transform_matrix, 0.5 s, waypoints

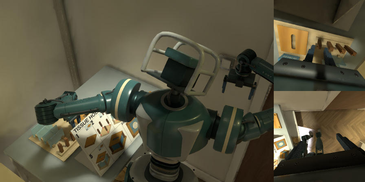R 361 -209 1132, 0 0 -100, 0 -100 0, 110. L 89 548 871, 0 0 -100, -98 20 0, 30. Base. Camera -733 -196 2117, 66 30 -69, 39 -92 -3
right matrix: 1.000 0.000 0.000 0.361 0.000 -1.000 0.001 -0.209 0.000 -0.001 -1.000 1.132; gripper: 0.110
left matrix: -0.195 -0.981 0.002 0.089 -0.981 0.195 0.005 0.548 -0.005 -0.001 -1.000 0.871; gripper: 0.030
base: 0.000 0.000 0.000

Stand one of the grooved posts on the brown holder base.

left matrix: -0.187 -0.982 0.002 0.089 -0.982 0.187 0.004 0.548 -0.005 -0.001 -1.000 0.827
